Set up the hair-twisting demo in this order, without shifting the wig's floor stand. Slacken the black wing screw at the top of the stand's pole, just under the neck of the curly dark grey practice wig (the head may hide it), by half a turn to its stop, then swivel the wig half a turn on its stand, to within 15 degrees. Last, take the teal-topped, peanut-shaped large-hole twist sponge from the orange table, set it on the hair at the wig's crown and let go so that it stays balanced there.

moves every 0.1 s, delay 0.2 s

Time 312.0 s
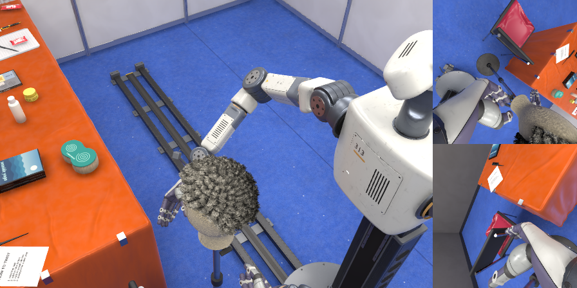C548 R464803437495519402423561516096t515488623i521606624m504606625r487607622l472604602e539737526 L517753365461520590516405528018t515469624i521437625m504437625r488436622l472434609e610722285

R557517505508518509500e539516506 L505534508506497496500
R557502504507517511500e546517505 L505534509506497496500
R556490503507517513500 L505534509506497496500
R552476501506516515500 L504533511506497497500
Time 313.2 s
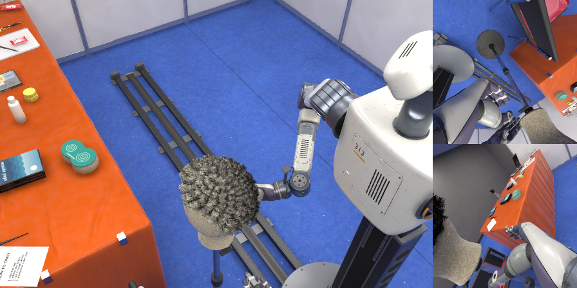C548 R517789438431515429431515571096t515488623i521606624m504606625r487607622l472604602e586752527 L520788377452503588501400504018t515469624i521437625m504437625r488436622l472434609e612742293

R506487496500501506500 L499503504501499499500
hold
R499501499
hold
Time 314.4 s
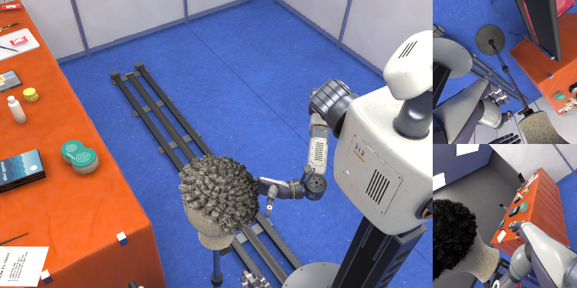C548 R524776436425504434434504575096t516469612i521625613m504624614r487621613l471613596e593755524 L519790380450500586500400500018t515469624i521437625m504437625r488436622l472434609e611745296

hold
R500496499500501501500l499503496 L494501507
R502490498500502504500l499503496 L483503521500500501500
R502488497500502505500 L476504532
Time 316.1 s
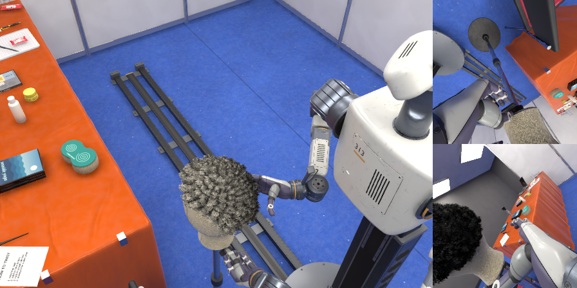C548 R524773435424500435435500576096t515463606i521630607m504630608r487631605l470623586e594756522 L507791398449500586501400500016t515468624i521438625m504438626r488437622l472435609e596751308

L499500503t500496500i500505500m500505500r500505500l500505500
L499500502t500501500i500505500m500506500r500505500l500505500
Lt500494498i500504499m500502499r500506500l500506500
L499500502501500498500t502479492i499510496m500505497
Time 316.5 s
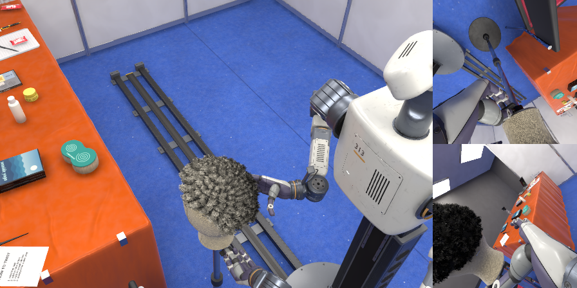C548 R524773435424500435435500576096t515463606i521630607m504630608r487631605l470623586e594756523 L506791399449500586500400500005t515464625i521444626m504444626r487444622l472442609e595751308

L499499502506500490500t504467484i499515492m501508495
L499500501513500479500t505465481i499517491m501510494
L499501501520500466500t505465482i498518491m501511494r500502500l500501500
L499501500525500458500m500513493
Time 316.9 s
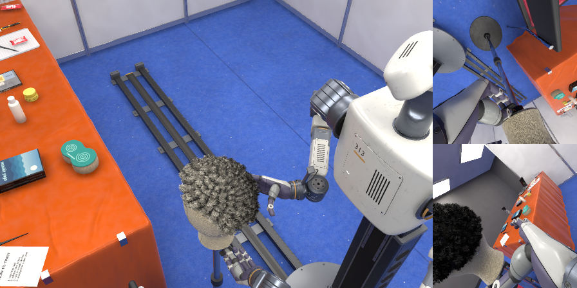C548 R524773435424500435435500576096t515463606i521630607m504630608r487631605l470623586e594756522 L506791399448500586496400498002t515462624i521446625m504445626r487450622l472448609e594751308

L499501501530501451500i493514493
L500500501533500447500t508465482m500515493
L500500501533500446500
L499499501533500445500
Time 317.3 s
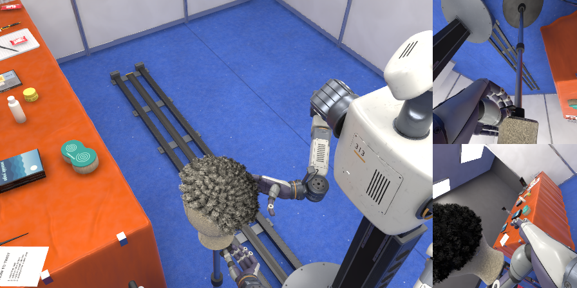C548 R524773435424500435435500576096t515463606i521630607m504630608r487631605l470623586e594756523 L506792399449501586449419470001t513462624i526450624m504443626r487451622l472449609e590752314

L499500501533500445500t510465482
L499500501534500445500i492514493
L498500501533499445500
L498500501533499445500t511464481i493515492r501503499
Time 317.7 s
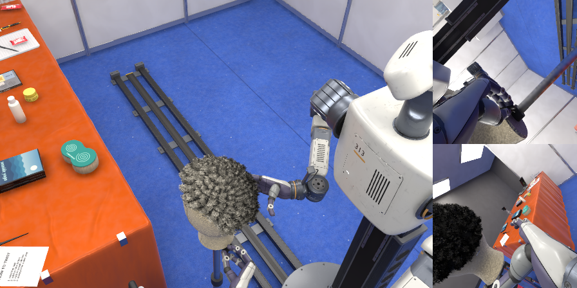C548 R524773435424500435435500576096t515463606i521630607m504630608r487631605l470623586e594756522 L507792399449500586414489450001t513462624i527450624m504443626r487451622l472449609e582756327

L497499502532499444500i495514493r501507497e495509535
L497499501532499445500t513464481i496514493m501513494r501504498e504510520
L496499500532499446500i500513494r501502499e516514503
L496500500530499448500e529519492
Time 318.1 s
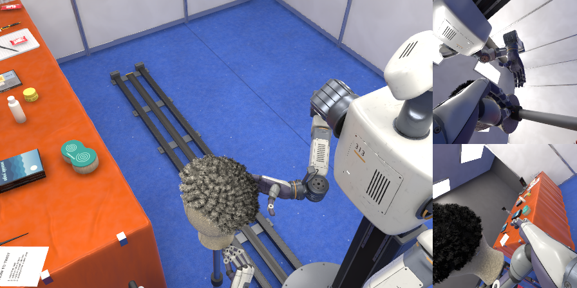C548 R524773435424500435435500576096t515463606i521630607m504630608r487631605l470623586e594756522 L507792399449500586435565462001t512462624i520448624m504444625r487450622l472449609e578760343

L498501501527500454500i500516493e534520487
L499501501523500462500i498518492r500499500
L499501501517500471500i496519491
L500501502512500478500i493519490m499514493
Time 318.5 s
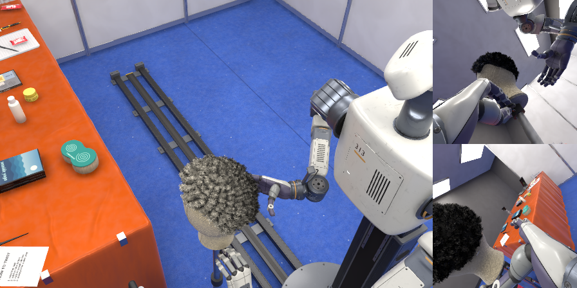C548 R524773435424500435435500576096t515463606i521630607m504630608r487631605l470623586e594756522 L506791399449500586492600495001t515461624i523446625m505444626r488452621l472449609e586766342

L500501502507499487500
L499501501503499494500t511465481i496518491
Li499515493r500501500
hold
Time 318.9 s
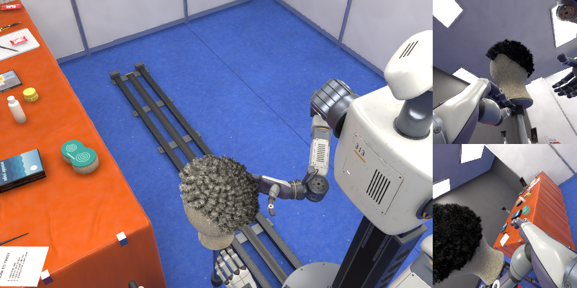C548 R524773435424500435435500576096t515463606i521630607m504630608r487631605l470623586e594756522 L507791399449499586521597513001t513461624i521447625m504443626r488450622l472449609e595770338

hold
L498502500507500486500
L497502500514500476500
L498502500513500478500t515465481i501514494m502516492r500502499
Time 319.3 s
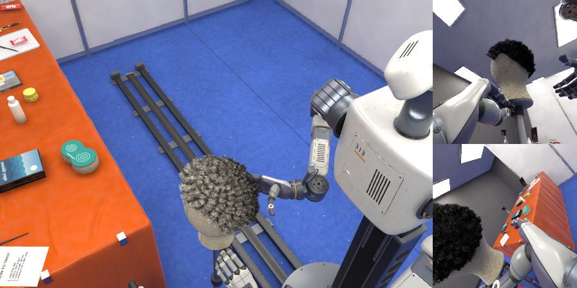C548 R524773435424500435435500576096t515463606i521630607m504630608r487631605l470623586e594756522 L507791399449499586522597514002t513461624i519447625m503443626r488450622l472449609e595770338

hold
Lt517465481m501519491
hold
hold
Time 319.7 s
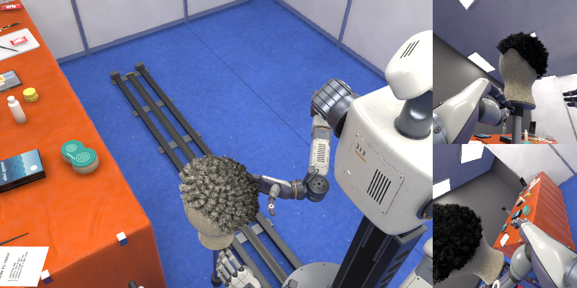C548 R524773435424500435435500576096t515463606i521630607m504630608r487631605l470623586e594756522 L507791399449499586542587526002t511461624i520448624m505440627r487451621l472449609e601772336

L499500500500500500500
hold
Lt518465481m499520490r500499500
hold
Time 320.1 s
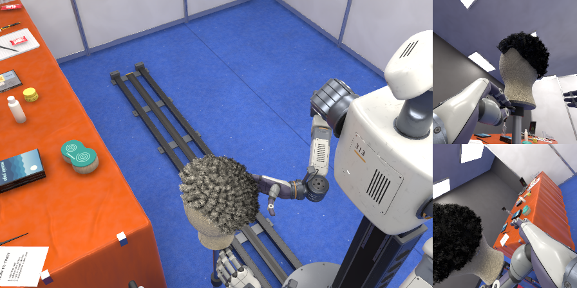C548 R524773435424500435435500576096t515463606i521630607m504630608r487631605l470623586e594756522 L507791399449499586542587526002t511461624i520448624m506440627r487452621l472449609e601772336

R499500497500502500500t500506506i500490508m500490508r500490508l502495506 L499500500499500501500t512478491i499508497m497512495
R496500490500505500500t500512510i500487510m500488510r500488510 L500501501495500505500t501496499i500502499m495502499r500501500
R493500482500509500500i500488509m500488509r500488509l501495505 L499501500492500511500t499502500i500499500m497497501r500499500l500498500
R489500477500512500500t500509506i500495504m500495504r500495504l500496504 L498502499490500514500t500503500i500496500m500496500r500496500l500496500
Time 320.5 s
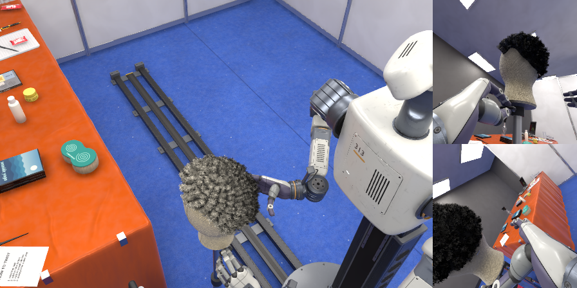C548 R524773435423500436436500577096t515464607i521628609m504629610r487629606l470622588e595756522 L507791399449499586541588526002t513462624i521448625m509442626r488451621l472449609e601772336

R486500475500514500500t500502502i500499500m500500499r500498502 L499502498491500514500t501508500i500491500m500492500r499488500l499491500
R484500475500514500500t500504502i500495502m500498501 L502501495494500509500t502521500i500479500m499487498r500472500l500478500
R484500475500515500500t500497498i500499500m500499501e500528445 L505500492t503527500i500473500m499476499r500470501l501470501
R483500477500515500500t500499500i500500501e489525448 L509500485i500480500m499482499l501479501
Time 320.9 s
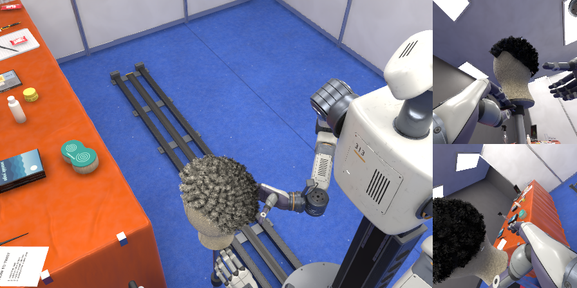C548 R520773428415500447447500585096t515477617i521617617m504618618r487618615l472614595e599767507 L506791399449500586526595515011t511466624i521443625m506437627r487447621l472445609e596770338

R482500478500515500500t500504501i500500501m500499500e479522451 L514500479499500499500t502511500i500486500m499489500r500488500l501489499
R481500481500515499500t500517506i500492503m500495501e474518456 L521501472495500496500i500495500l501494499
R480500483500515499500t500501500i500501500m500500501e474515457 L530503471490500494500
R481499486500515500500t500495498m500501500e480511458 L540506474486500492500
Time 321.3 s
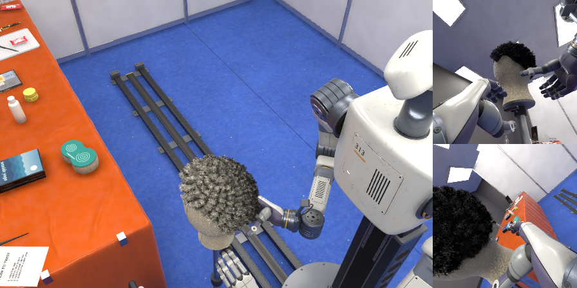C548 R513773420406500465465500594096t515477617i521616618m504617619r487618616l472614595e597777487 L509791394449501586523596513061t514491624i521417625m505415625r487417622l472417610e599770334

R482500489500515500500i500505498 L548509481484500490500
R483500492500514500500t500496499 L552511489483500490500l499498499
R484500494500513500500 L554514498483501490500
R485500496500512500500e484501472 L554516505484501491500
